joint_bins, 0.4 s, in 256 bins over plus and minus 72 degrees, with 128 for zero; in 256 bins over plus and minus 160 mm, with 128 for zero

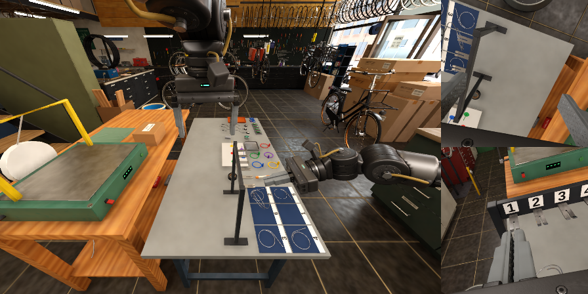R joints 103 71 -109 125 -15 28 -102, 445 -192 1132, 11 93 -34, 99 -11 0, 2. L joints 159 -10 -136 84 -28 72 -162, 457 -13 1312, 0 0 -100, 0 100 0, 110. Torso joints 758. Base. Camera 139 -10 1474, 83 -9 -55, -11 -99 0

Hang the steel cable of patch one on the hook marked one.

127 125 129 129 129 125 130 0 128 128 128 128 128 128 128 255 128 128 128 128
